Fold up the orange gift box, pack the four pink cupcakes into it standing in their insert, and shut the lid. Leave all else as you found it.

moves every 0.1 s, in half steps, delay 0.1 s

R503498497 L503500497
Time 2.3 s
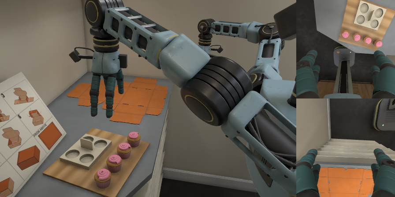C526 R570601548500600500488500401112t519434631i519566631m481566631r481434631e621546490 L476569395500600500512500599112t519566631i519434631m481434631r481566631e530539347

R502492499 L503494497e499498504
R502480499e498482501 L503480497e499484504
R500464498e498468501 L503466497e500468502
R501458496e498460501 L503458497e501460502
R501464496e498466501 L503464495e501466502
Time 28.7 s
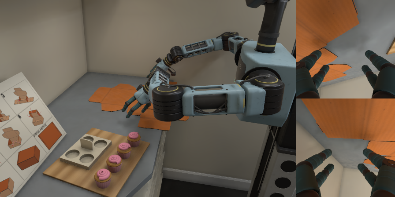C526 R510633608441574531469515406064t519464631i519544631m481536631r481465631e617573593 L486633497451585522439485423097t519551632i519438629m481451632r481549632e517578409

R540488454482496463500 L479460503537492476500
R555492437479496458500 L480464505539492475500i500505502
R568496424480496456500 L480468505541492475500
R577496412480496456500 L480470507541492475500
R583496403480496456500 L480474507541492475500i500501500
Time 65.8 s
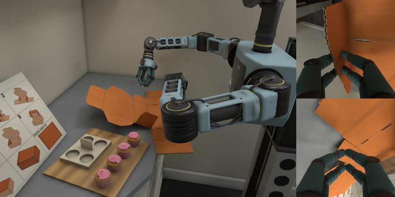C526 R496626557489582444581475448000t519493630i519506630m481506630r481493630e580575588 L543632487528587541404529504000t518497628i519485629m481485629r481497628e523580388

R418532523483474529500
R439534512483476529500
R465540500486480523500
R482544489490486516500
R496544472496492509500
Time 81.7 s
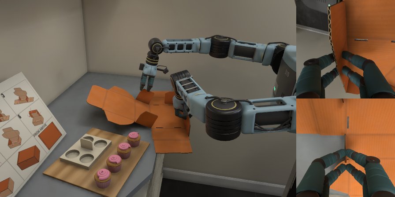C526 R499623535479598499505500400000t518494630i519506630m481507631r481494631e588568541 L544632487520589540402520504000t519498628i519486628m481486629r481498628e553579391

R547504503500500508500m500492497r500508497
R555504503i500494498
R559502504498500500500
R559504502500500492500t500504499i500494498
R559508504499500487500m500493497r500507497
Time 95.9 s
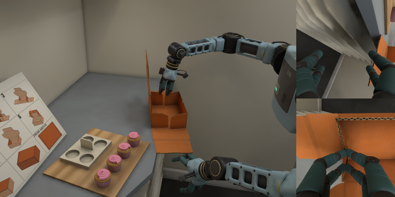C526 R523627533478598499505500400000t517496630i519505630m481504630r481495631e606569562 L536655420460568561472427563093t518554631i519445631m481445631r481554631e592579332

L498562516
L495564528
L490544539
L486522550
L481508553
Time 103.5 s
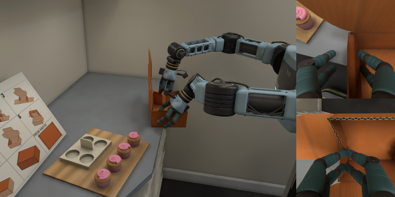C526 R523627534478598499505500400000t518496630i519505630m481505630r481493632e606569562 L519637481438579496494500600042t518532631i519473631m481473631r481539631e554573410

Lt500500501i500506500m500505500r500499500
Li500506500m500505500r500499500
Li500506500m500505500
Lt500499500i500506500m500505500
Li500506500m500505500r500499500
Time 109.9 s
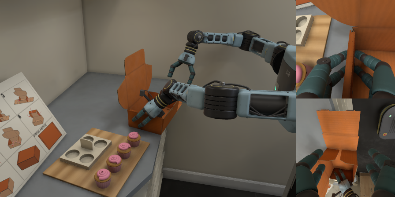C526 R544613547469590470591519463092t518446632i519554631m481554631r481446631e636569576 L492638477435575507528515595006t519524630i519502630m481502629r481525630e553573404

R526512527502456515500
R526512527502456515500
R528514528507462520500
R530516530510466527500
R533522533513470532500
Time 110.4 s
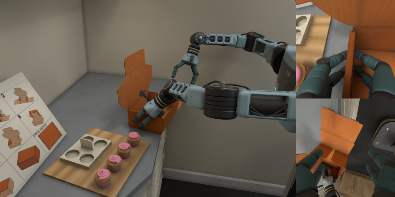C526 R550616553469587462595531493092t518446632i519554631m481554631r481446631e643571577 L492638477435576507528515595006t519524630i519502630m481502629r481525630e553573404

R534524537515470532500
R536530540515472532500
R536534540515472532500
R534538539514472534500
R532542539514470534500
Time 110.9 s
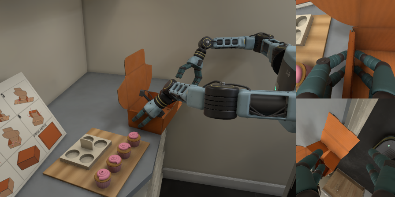C526 R556621561457582462584552516092t518446631i519554631m481554631r481446631e656571577 L492638477435576507528515595006t519524630i519502630m481502629r481525630e553573404

R530546536514470534500
R527552531515470532500
R522556526515472532500
R518562521515472532500
R513570515512476528500
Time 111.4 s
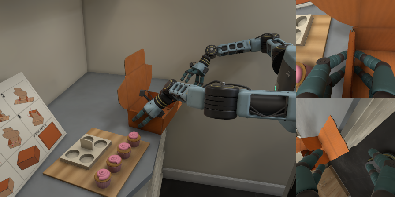C526 R562631569446574459563568539092t518446631i519554631m481554631r481446631e664570575 L492638477435576507528515595006t519524630i519502630m481502629r481525630e553573404

R508580508509482521500
R504600501507490512500
R501612496
R499586494
R501548496
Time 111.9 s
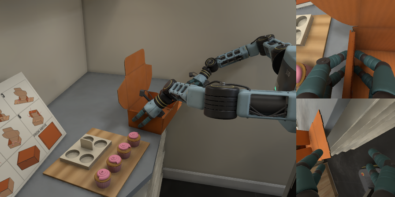C526 R564652571441568456547573549092t518446631i519554631m481554631r481446631e657574576 L492638477435576507528515595006t519524630i519502630m481502629r481525630e553573404

hold
hold
R500500498500500500500
hold
R499498498
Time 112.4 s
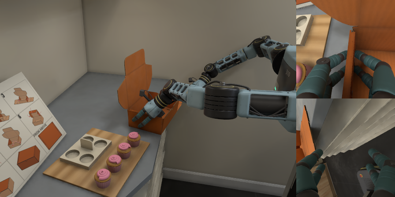C526 R564656571441568456547573550092t518446631i519554631m481554631r481446631e657575576 L492638477435576507528515595006t519524630i519502630m481502629r481525630e553573404

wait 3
R499498498
hold
R499498498
R499498498
hold
hold
L501514496t500497500i500506497m500503498r500500499
L501518496i500505498m500502499r500501500
L501520496t500498500r500501500
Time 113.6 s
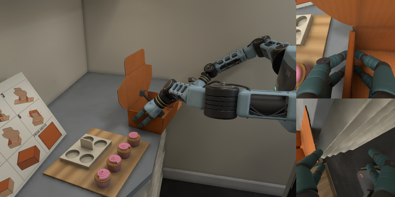C526 R563655571441568456547573550092t518446631i519554631m481554631r481446631e657575576 L492638477435576507528515595006t519524630i519502630m481502629r481525630e553573404

L499522496i500505498m500501499r500502500
L499524496i500504498
L499526496m500501499e501506502
Lt500499500
R499500498
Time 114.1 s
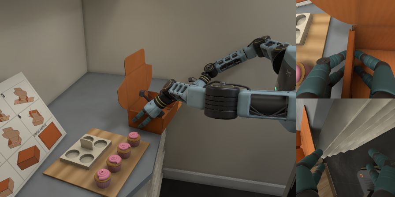C526 R563655571441568456547573550092t518446631i519554631m481554631r481446631e656575577 L492638477436577507528515595007t519524631i519501630m481501629r481527630e553573404

L497524495r500501501
hold
Li500504498
Lm500501500
hold
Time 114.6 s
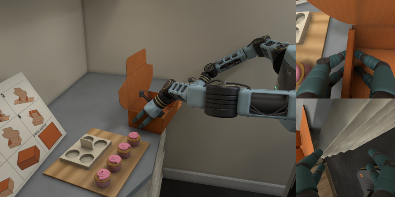C526 R563655571441568456547573550092t518446631i519554631m481554631r481446631e656575577 L493639477437578507529515595007t519524631i519501630m481501629r481528631e553573405

L497520495
L497516495
L495512495505502512500
L495508495
hold
L497512495
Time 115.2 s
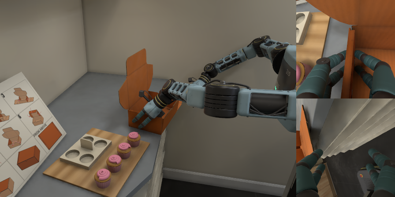C526 R563655571441568456547573550092t518446631i519554631m481554631r481446631e656575577 L492639477437577507529515595007t519524631i519501630m481500629r481529631e553572404

L497514495
L497518495t500497499m500503499r500498499
L497520495504502509500
L497524495
L497526495
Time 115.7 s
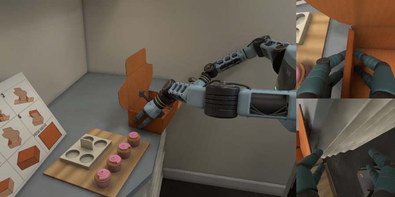C526 R563655571441568456547573550092t518446631i519554631m481554631r481446631e656575577 L492639476437577508529514595007t519524630i519501630m481501629r481527630e553572404

L497528495
L497532495
L495534495
L495534495
Lr500501501
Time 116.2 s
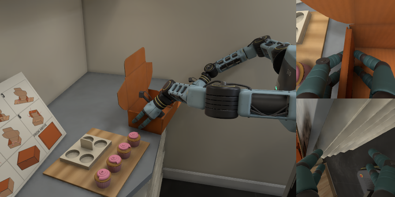C526 R564655571441568456547573550092t518446631i519554631m481554631r481446631e656575577 L493639477437577508529513595007t519522630i519499631m481500630r481526629e553573404

hold
hold
L493526494
L495522497499502504500
L497516497
L496510499
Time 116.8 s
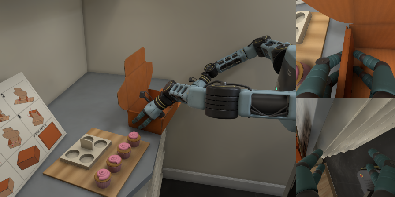C526 R564655571441568456547573550092t518446631i519554631m481554631r481446631e656575577 L493639477436577508528514595007t519522630i519499631m481500630r481525629e553573404

L498506501501502502500
L498502501i500505498m500503499
L498502501501500502500i500502499m500501499r500501500
Lt500501500i500499500m500499500
Lt500503500i500497500m500497500r500504500
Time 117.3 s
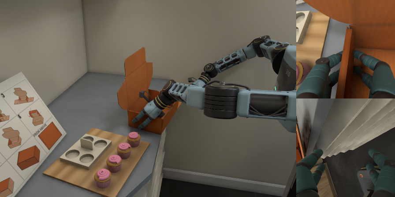C526 R563655571441568456547573550092t518446631i519554631m481554631r481446631e656575576 L492639477436577507527514595008t519523630i519498631m481499630r481525629e553573405

Lt500505500i500495500m500495500r500506500
L500500498502502500500t500507501i500482500m500480500r500509501
Lt500502501i500479500m500476500
Lt500498501m500483500r500507502
Lt500495500m500493500r500506502
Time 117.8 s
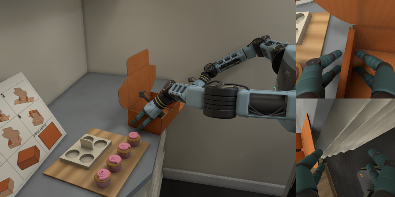C526 R563655571441568456547573550092t518446631i519554631m481554631r481446631e657575576 L492639477436577508528514595031t519528631i519481632m481479631r481531630e553573405

L500498498r500506502
L500494498r500507502
L500492498
L500492498500502498500r500496500
L503492497503504497500t500499500i500503499m500502500r500496499
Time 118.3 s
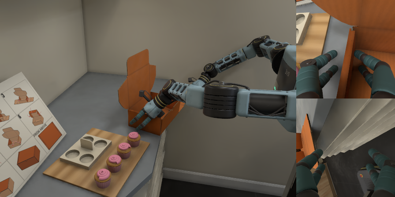C526 R563656571441568456547573550092t518446631i519554631m481554631r481446631e657575576 L492638477436577508528513595033t519524631i519475631m481476631r481536632e553572404

L502492499506506493500t500497500i500506499m500505499r500493499
L502494499508508492500t499500500i500500499m500499500r500495499
L502494500509510490500i500498500m500498500r500495500
L503496503509510490500t500502500r500495500
L505496505509510490500r500495500
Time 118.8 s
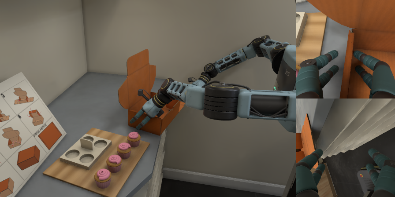C526 R563655571441568456547573550092t518446631i519554631m481554631r481446631e657575576 L492637478442580515534507594031t518524631i519476631m481476631r481528631e553572401

L504498507509510490500
L505498505508508492500
L503498503506506493500
hold
hold
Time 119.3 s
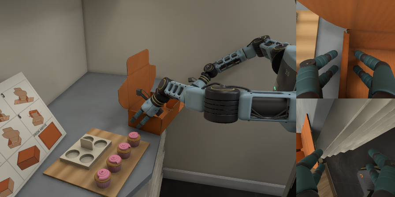C526 R563655571441568456547573550092t518446631i519554631m481554631r481446631e657575576 L493637479447582522539501592032t519525631i519476631m481476631r481525631e552572399

hold
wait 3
L503500495
L504500493
L504500493
hold
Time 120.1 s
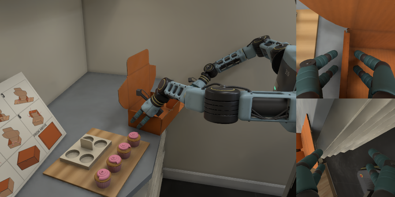C526 R563655571441568456547573550092t518446631i519554631m481554631r481446631e657575576 L493637479447582522540500592032t519525631i519476631m481476631r481525631e552572398

hold
L503498497
hold
Lt500498500i500502500m500502500r500498500
L500498498500504500500t500495500i500504500m500504500r500495500
L500500498502512500500i500504500m500504500
L500500498502512500500t500495500i500504500m500504500r500495500
Lt500495500i500504500m500504500r500495500
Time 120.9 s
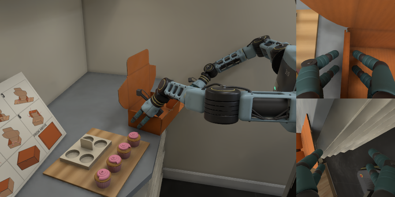C526 R563656571441568456547573550092t518446631i519554631m481554631r481446631e657575576 L493637479448582525543500590024t519520631i519479631m481479631r481521631e552573397

Lt500495500i500504500m500504500r500495500
Lt500495500i500504500m500504500r500495500
Lt500495500i500504500m500504500r500495500
Lt500495500i500504500m500504500r500495500
Lt500495500i500504500m500504500r500495500
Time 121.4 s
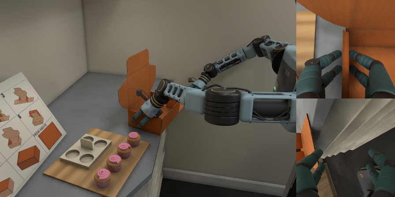C526 R563656571441568456547573550092t518446631i519554631m481554631r481446631e657575576 L493637479449582526545500589012t519513631i519485631m481484631r481514631e552573397

Lt500501500i500504500m500504500r500495500
R498506501 Lt500507500i500497500m500497500r500505500
R487534511 Lt500508500i500496500m500496500r500507500
R473556518 Lt500504500i500496500m500496500r500507499
R463556516e432530500 Li500498500m500498500r500503500
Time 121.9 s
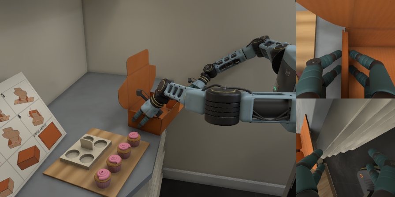C526 R562659572441568456547573550092t518446631i519554631m481554631r481446631e652577577 L493637479449582526545500589017t519517631i519484631m481484631r481516631e552573397

R459540500 Lt500494500i500505500m500505500r500495500
R456520479 Li500505500m500505500r500495500
R460506463 Lt500494500i500505500m500505500r500495500
R471492466502504500500 Lt500494500i500505500m500505500r500495500
R486476480502506500500 Lt500499500i500505500m500505500r500495500
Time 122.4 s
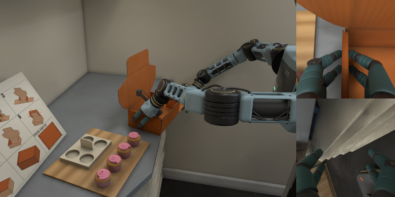C526 R554666570441568456547573549092t518446631i519554631m481554631r481446631e644580576 L493637479449582526545500589009t519512631i519487631m481487631r481513631e552573397

R498452493502510499500 Lt500497499i500504499m500504499r500497499
R502430500502510499500 Lt500484492i500523488m500523488r500479489
R502418499503508497500 Lt500473483i500537473m500537473r500464474
R499412494503502497500 Lt500468477i500543462m500543462r500458463
R495408488504494493500 Lt500470479m500542464r500459465
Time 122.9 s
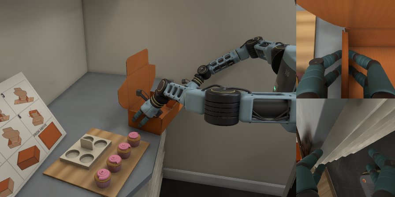C526 R552656569439569461551572548092t518446631i519554631m481554631r481446631e649576577 L493637479449582526545500589003t519509631i519490631m481490631r481510631e552573397

R488406483506486491500
R479402478511478488500 Li500543463
R472402472514472485500
R463404464516468483500
R457408458519466482500e428472499 L503498497e500502502
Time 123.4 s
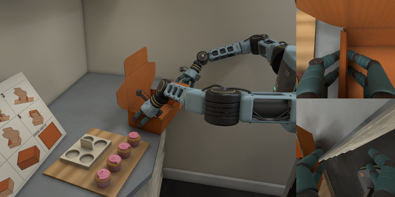C526 R549637565448575459550565557092t518446631i519554631m481554631r481446631e651572577 L493637479449582526544499590002t519508630i519490631m481491631r481509630e552573397

R453414449523466483500r500499499 Le499500506
R450420443524468485500e414462489
R446426433523472489500r500498499e411464484 Lt499472481i500543462
R445434429522476493500
R450448426522484495500
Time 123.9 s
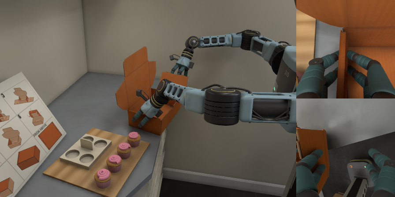C526 R540619556466586462541550577092t518446631i519554631m481554631r481446631e635566576 L493637479449582526545499590002t519508630i519489631m481491631r481509630e552572397

R456460427519492498500r500499500
R465472432514498501500t501499499
R472484438509504504500t501500499i500499500m500499499r500501500
R481496444504510509500
R487504452499514512500t500502500i500497500m500498500r500504500
